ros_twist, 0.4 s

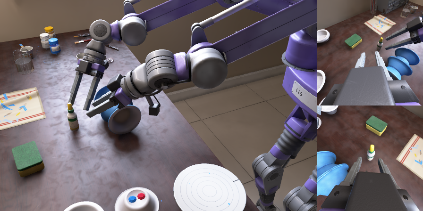R 774 -297 75, 51 42 -75, 63 -77 0, 50. L 750 -157 150, 60 -50 -63, -59 -80 7, 30. Camera 848 477 630, -33 -73 -60, -91 41 1

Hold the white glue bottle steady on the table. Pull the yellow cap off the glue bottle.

right_twist: {linear: {x: 0.005, y: 0.003, z: -0.008}, angular: {x: 0.00, y: 0.00, z: 0.00}}
right_gripper: {position: 0.050}
left_twist: {linear: {x: 0.031, y: -0.135, z: 0.003}, angular: {x: -0.19, y: -0.46, z: -0.29}}
left_gripper: {position: 0.030}
